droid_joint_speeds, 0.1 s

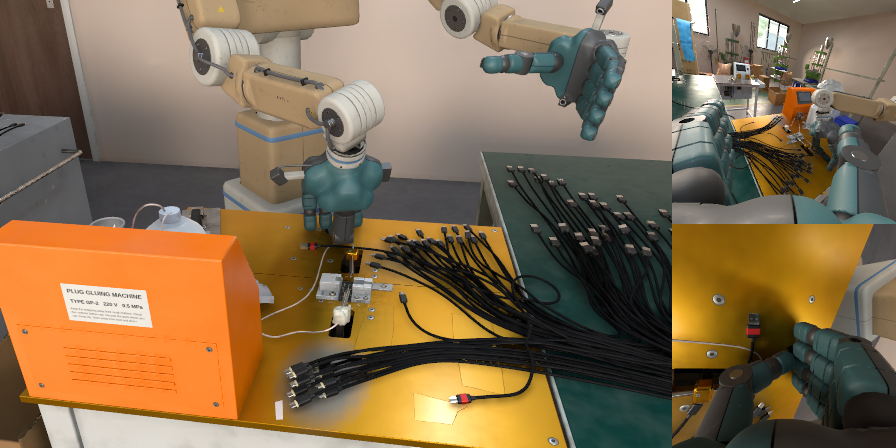R joints 31 6 61 22 -110 -145, 470 -182 796, -37 19 -91, -81 41 42, 0, tips 0 2 173, 43 24 185, 14 24 185, -14 24 185, -43 24 185. L joints 40 19 46 105 -82 8, 662 94 1052, 18 -98 -7, -96 -19 20, 156, tips 0 97 180, 43 -93 183, 14 -93 183, -14 -93 183, -43 -93 183. Torso joints 614. Camera 1154 -707 1240, -71 54 -45, 61 80 1

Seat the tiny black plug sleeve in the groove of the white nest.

[0.00, 0.00, 0.04, 0.01, -0.03, 0.01, 1.00, 0.000, 0.010, -0.014, 0.000, -0.012, -0.010, 0.000, -0.013, -0.010, 0.000, -0.013, -0.010, 0.000, -0.013, -0.010, 0.00, 0.00, 0.01, 0.00, 0.00, 0.00, 0.00, 0.000, 0.000, 0.000, 0.000, 0.000, 0.000, 0.000, 0.000, 0.000, 0.000, 0.000, 0.000, 0.000, 0.000, 0.000, 0.000]
